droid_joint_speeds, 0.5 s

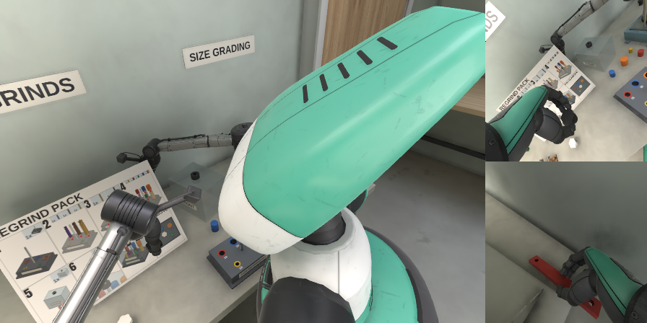R joints 88 45 -86 58 93 -57 42, 671 -286 66, -15 49 -86, 89 -31 -33, 20, tips 16 24 124, 23 59 124, 5 59 126, -10 43 56, -22 42 51. L joints 91 35 -65 128 70 -85 45, 388 -22 243, 1 1 -100, -72 70 0, 28, tips 15 -26 124, 24 -69 125, 6 -70 124, -10 -42 56, -22 -42 51. Torso joints 226. Base. Camera 67 277 712, 26 -78 -56, -96 -28 -5

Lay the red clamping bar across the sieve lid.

[-0.27, -0.03, 0.24, -0.13, 0.22, 0.37, -0.89, 0.95, 0.000, 0.000, 0.000, 0.000, 0.000, 0.000, 0.000, 0.000, 0.000, 0.000, 0.000, 0.000, 0.000, 0.000, 0.000, 0.00, 0.00, 0.00, 0.00, 0.00, 0.00, 0.00, 0.86, 0.000, 0.000, 0.000, 0.000, 0.000, 0.000, 0.000, 0.000, 0.000, 0.000, 0.000, 0.000, 0.000, 0.000, 0.000, 0.000, 0.000, 0.000, 0.000]
